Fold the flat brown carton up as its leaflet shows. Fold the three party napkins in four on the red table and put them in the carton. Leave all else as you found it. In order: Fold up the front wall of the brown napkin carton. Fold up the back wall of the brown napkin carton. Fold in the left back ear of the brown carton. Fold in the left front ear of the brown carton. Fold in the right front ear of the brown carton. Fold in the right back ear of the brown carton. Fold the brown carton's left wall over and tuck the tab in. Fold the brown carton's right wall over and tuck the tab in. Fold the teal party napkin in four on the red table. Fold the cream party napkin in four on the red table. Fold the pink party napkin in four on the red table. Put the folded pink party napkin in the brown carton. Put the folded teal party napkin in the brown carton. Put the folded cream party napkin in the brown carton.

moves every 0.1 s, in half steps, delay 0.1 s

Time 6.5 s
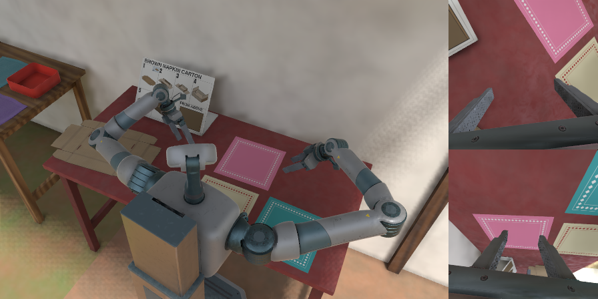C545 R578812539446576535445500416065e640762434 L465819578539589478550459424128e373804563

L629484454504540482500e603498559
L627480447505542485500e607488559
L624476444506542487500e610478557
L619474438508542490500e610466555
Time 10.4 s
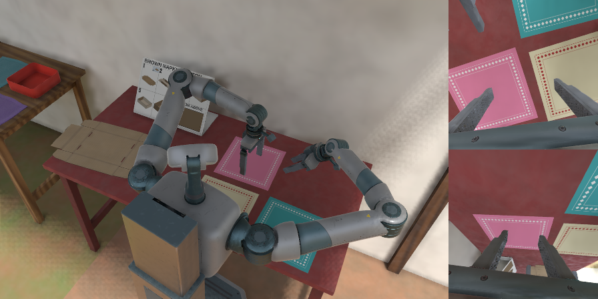C545 R578812539446576535445500416065e640762434 L536807535500600499445499416128e462734576

B499503501
B497508502
B494515503
L494500500501500498500 B492523505
L494500500 B490529506
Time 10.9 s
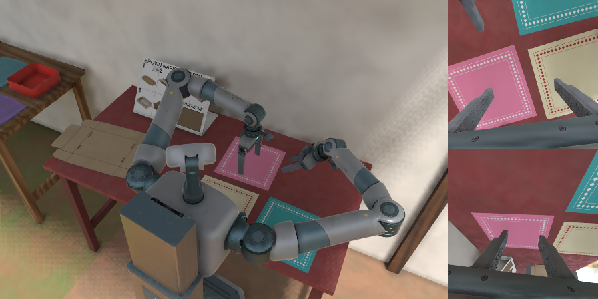C545 R573812540445576535446500416065e634762437 L531807536499600500446499416128e454734578

B488535507
B485540509
B483546510
B481551511
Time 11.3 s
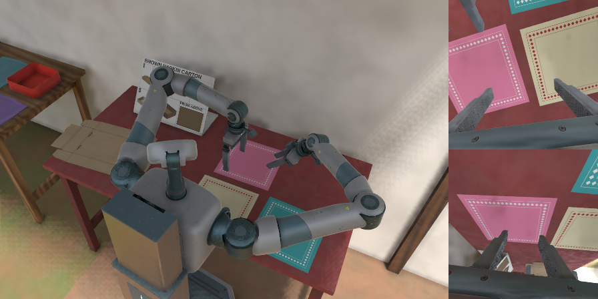C545 R554812547445576534448500415065e616762445 L512807542500600500448500415128e433734581

B480555512
B478559513
B477562514
B476565514
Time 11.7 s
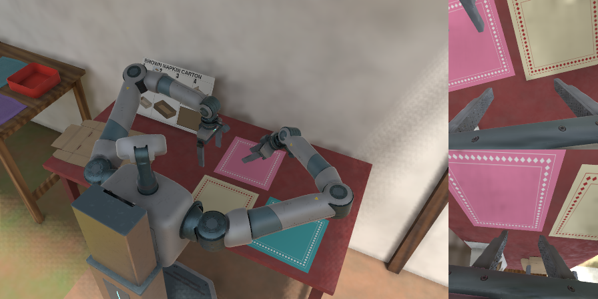C545 R525812555443576532451500413065e590762456 L483807549500600500451500413128e402734585

B476567515
B475569515
B474570515
B474570515
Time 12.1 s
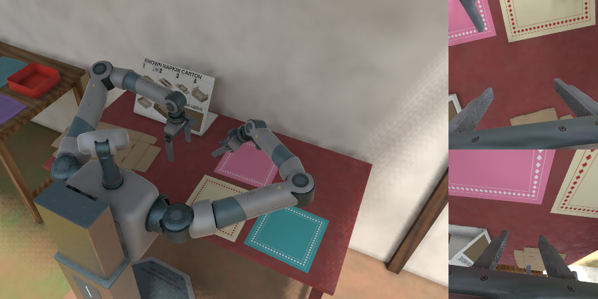C545 R490812564442576529455500411065e559762467 L449807556500600500455500411128e366734589

B474569516
B475568515
B476566515
B477564514
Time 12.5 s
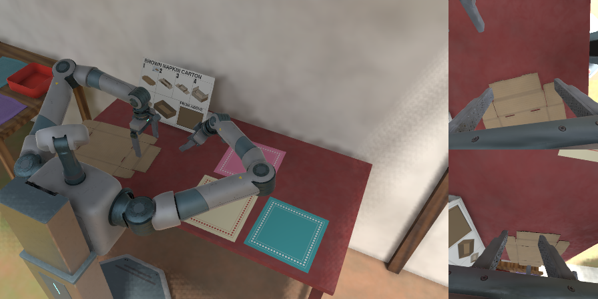C545 R453812571441576527459500409065e527762478 L412807561500600500459500409128e329734590

B477561513
B479557512
B481552512
B483548511
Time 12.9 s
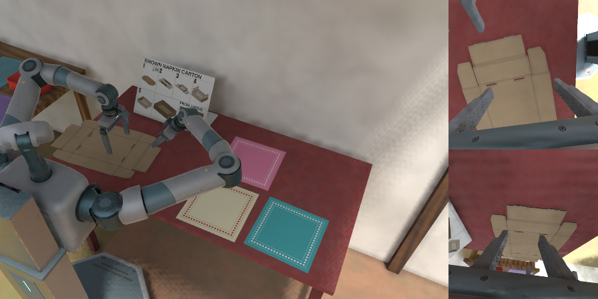C545 R421812576440576524462500407065e500762485 L381807564500600500462500407128e297734590

B484543509
B486537508
B489531507
B491525506
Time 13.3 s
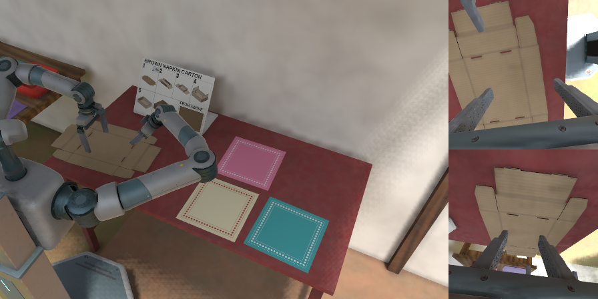C545 R399812578440576523465500406065e482762490 L359807566500600500465500406128e277734590

B493519504
B496513503
hold
hold
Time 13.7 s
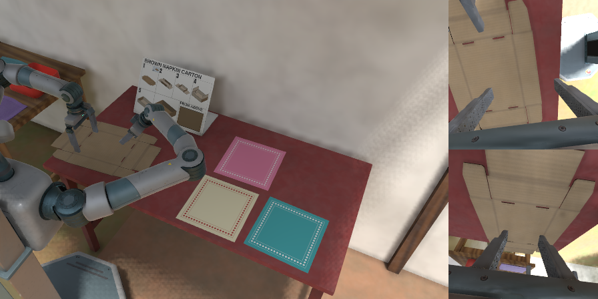C545 R390812580439576522466500406065e475762493 L350807567500600500466500406128e268735590

hold
hold
hold
hold
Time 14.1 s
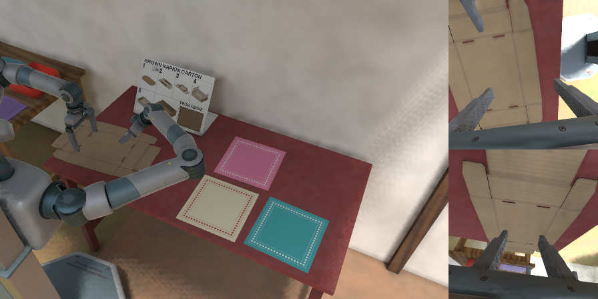C545 R392812579439576522466500406065e475762492 L351807566500600500466500406128e269734590

hold
hold
hold
R479518506 L496524499500500500494
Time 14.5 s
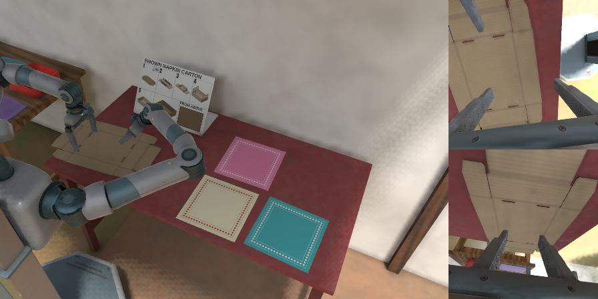C545 R391812580439576522466500406065e475762492 L351807566500600500466500406128e269734590

R463534511 L492546497503500499489
R446550516 L491564497
R443554519 L491570497503498499494
R441554518500498500500 L491570495
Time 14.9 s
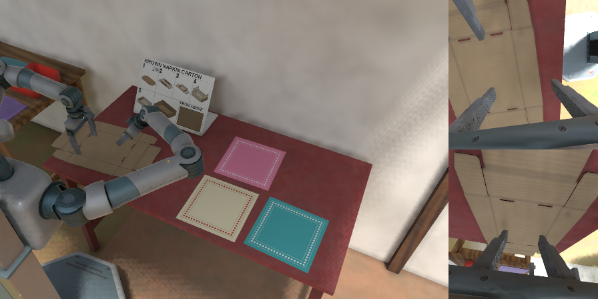C545 R384818582439576522466500406065e473764497 L350815566500600501466501406111e269739591

R441554518 L492572497503498499495
R441554518 L492572497e508530509
R443554519 L492572497503500499494
R443554519501500498500 L491570497503500499500
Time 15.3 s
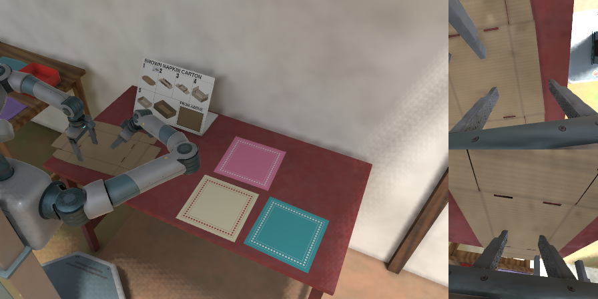C545 R375827585439576521467499406065e469768505 L349827566501600502467502406100e270745593

R446552518e470514547 L491566497
R460536512e479506531 L492550497503498499500
R477520507e488500517
R491508501
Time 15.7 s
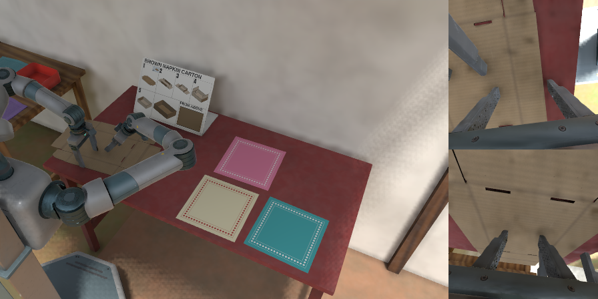C545 R368834588439577521467500406065e465770511 L348835566501600503467503406100e271749594

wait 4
R496500499
hold
R496500501
hold
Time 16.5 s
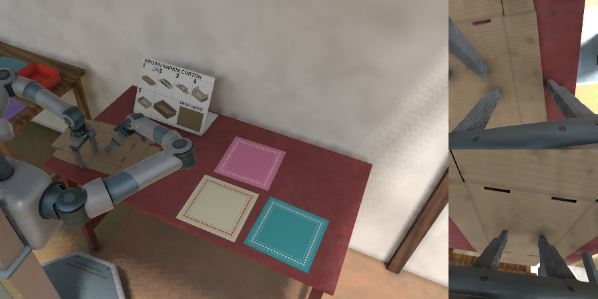C545 R368834588439577521467500406065e465769512 L348835566501600503468504405100e271750594

hold
R496502499
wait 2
R498506499
R498512499
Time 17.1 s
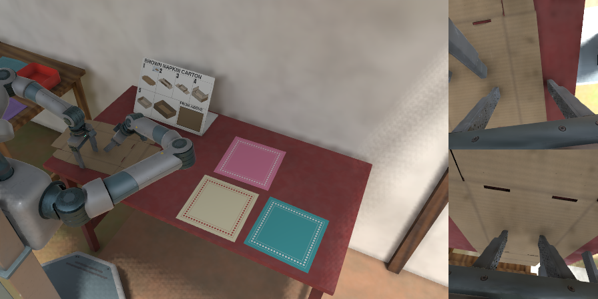C545 R368834588439577521467500406065e465770512 L348835566501600503468504405100e271750594

R498516499
R499514497
R499512497
R499512497
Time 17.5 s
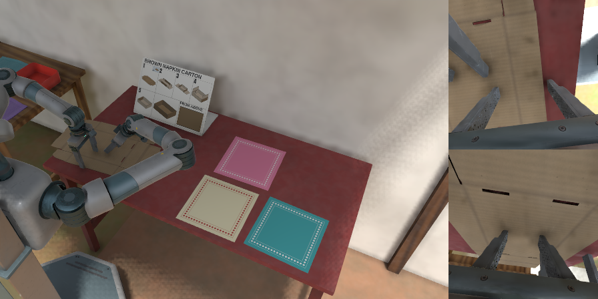C545 R368836588439577521467500406065e465771512 L348835566501600503468504405100e271750594

R498512499
R498512499
R498516499
R498518499
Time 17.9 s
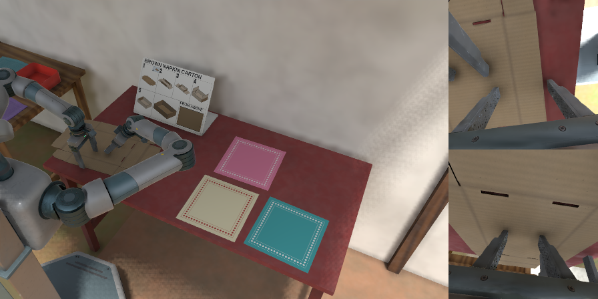C545 R368837588439576521467500406065e465771512 L348835565501600504468504405100e271750594

hold
hold
R498520499
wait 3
L497504501
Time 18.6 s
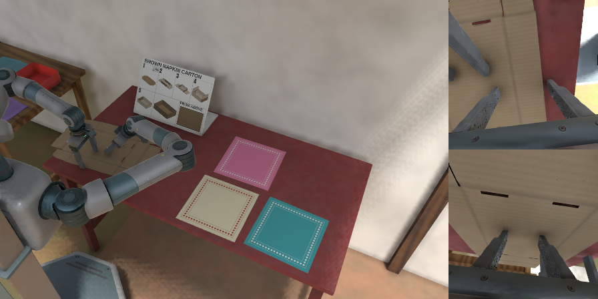C545 R368837588439576522467500406065e465772512 L348835565501600504468504405100e271750594

L497506501
L497508501
L498508499
L500508500
L500508500
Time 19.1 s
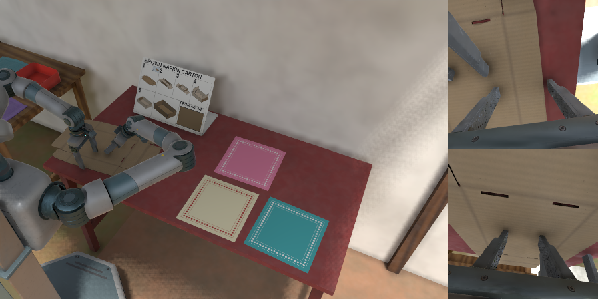C545 R368837588439576521467500406065e465772512 L348836565501600503468504405100e271751595

L499508502
L497508501
L497508501
hold
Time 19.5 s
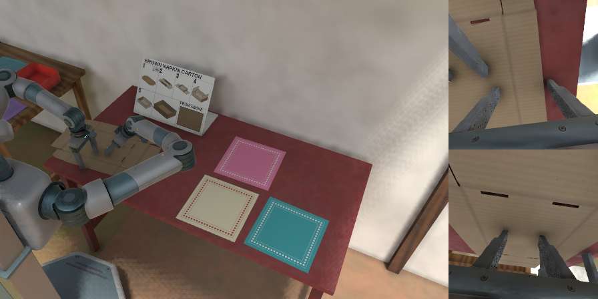C545 R368837588439576521467500406065e465772512 L348837566501600504468504405100e271751595

L497508501
L498508499
L498508499
L498508499
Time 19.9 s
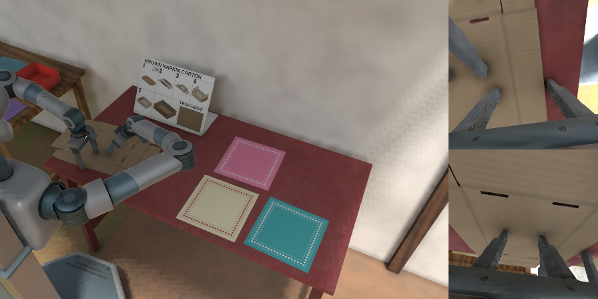C545 R368837588439576521467500406065e465772512 L348838566501600504468504405100e271752595

L497508501
L497508501
L497508501500502500500
L498502499500500500500
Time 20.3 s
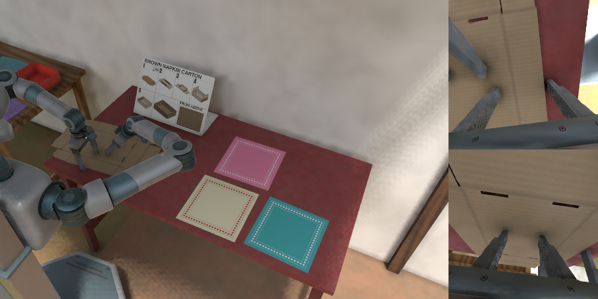C545 R368837588439576522467500406065e465772512 L348839566501600503468504405100e271752595

hold
hold
hold
hold
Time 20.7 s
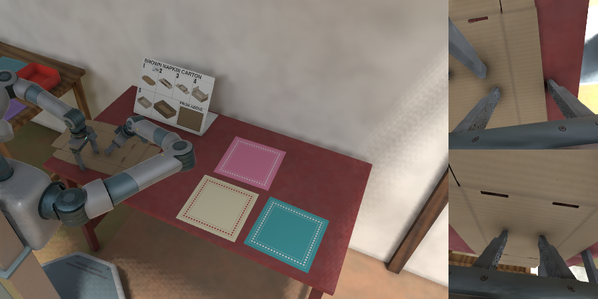C545 R368837588439576521467500406065e465772512 L348839566501600503468504405100e271752595

hold
L499502502
hold
L499502504500502500500
L499502504
L499502504
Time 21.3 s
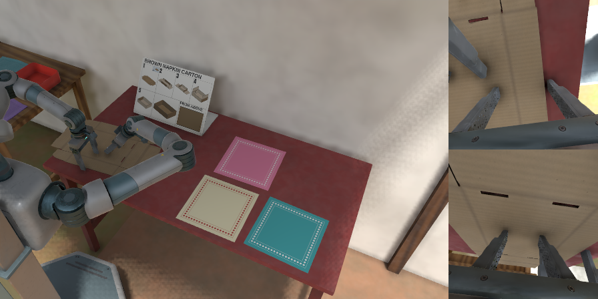C545 R368837588439576521467500406065e465772512 L348839566501600503467504406100e271752595

L501502504
L501502504
hold
L499502504
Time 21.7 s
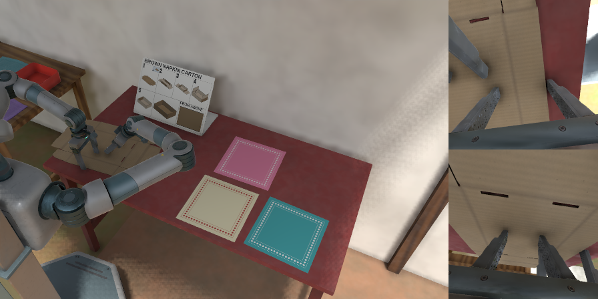C545 R368837588439576521467500406065e465772512 L349839567501600503467504406100e271752595

L499502504
L499502504
L501504504
L501504504
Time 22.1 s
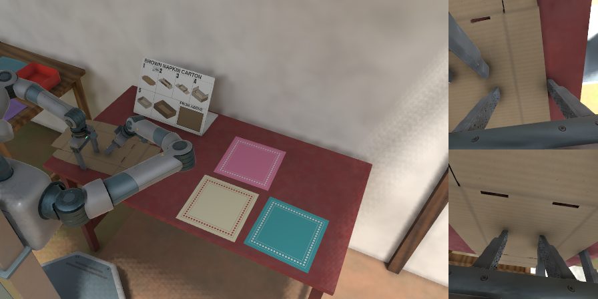C545 R368837588439576521467500406065e465772512 L349839567501600503467504406100e271753595

L501502504
L500502506
L500502506
L498502499500500500500
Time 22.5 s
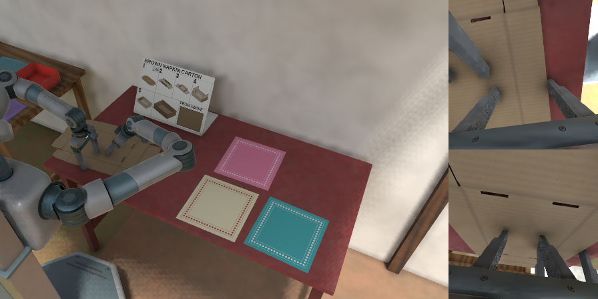C545 R368837588439576522467500406065e465772512 L349839567501600503467503406101e271753595

L498502499
hold
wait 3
L499502502501500498500
L501502504501498496500
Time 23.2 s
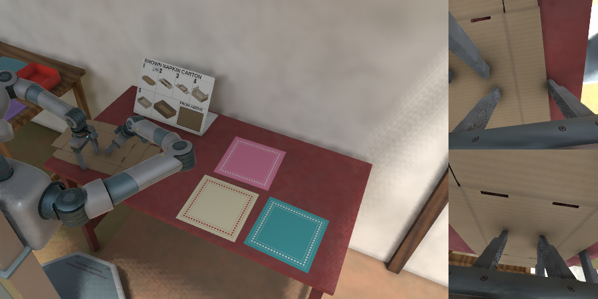C545 R368837588439576522467500406065e465772512 L349839567501600503467503406100e271753595

hold
hold
L501500504
L501498504
